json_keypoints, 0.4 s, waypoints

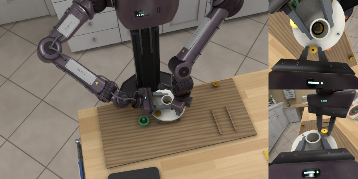R 469 2 112, 2 94 -34, 100 -3 0, 50. L 519 51 106, -1 0 -100, -79 61 0, 33. Base. Camera 1159 -161 1366, -53 2 -85, 17 98 -8
{"right": {"points": [465.6, -111.3, 152.9, 433.8, 2.5, 112.1, 503.3, 0.7, 112.2]}, "left": {"points": [519.2, 51.6, 225.9, 497.7, 67.5, 106.0, 539.4, 35.1, 105.8]}, "base": [0.0, 0.0, 0.000]}

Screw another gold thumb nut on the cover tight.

{"right": {"points": [465.9, -111.7, 153.2, 439.0, 1.8, 112.3, 498.5, 0.4, 112.5]}, "left": {"points": [519.0, 50.8, 226.5, 493.5, 59.2, 106.6, 543.4, 41.9, 106.4]}, "base": [-0.4, 0.5, 0.000]}
